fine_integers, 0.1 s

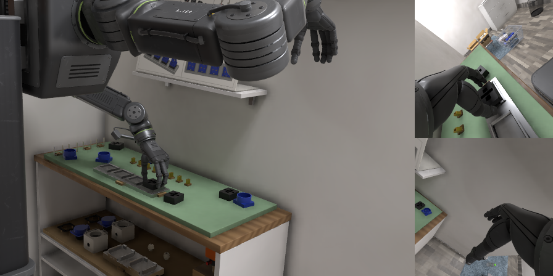R 400 -405 455, 0 0 -100, 100 0 0, 81, tips 13 -10 103, 18 89 104, 3 90 105, -11 90 102, -24 88 86. L 394 58 49, 1 -2 -100, 3 100 -2, 54, tips 13 -6 104, 20 -73 105, 6 -73 105, -8 -34 53, -18 -33 48. Base. Camera -501 -945 550, 72 64 -26, 68 -73 6
39970,-40504,45524,-22193,-22198,5,8060,1253,-1036,10329,1775,8899,10427,330,8962,10528,-1055,8990,10218,-2367,8784,8576,39430,5781,4947,402,31359,-238,5442,1276,-552,10437,1991,-7255,10534,558,-7252,10517,-796,-3355,5341,-1809,-3345,4794,0,0,0

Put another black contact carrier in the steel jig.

39987,-40523,45513,-22190,-22195,4,8060,1252,-1034,10329,1776,8898,10428,330,8961,10529,-1056,8989,10218,-2368,8783,8577,39442,5245,6638,130,31370,-224,4891,1276,-952,10437,1991,-7005,10534,558,-7002,10517,-797,-3360,5456,-1799,-3291,4925,-7,7,0
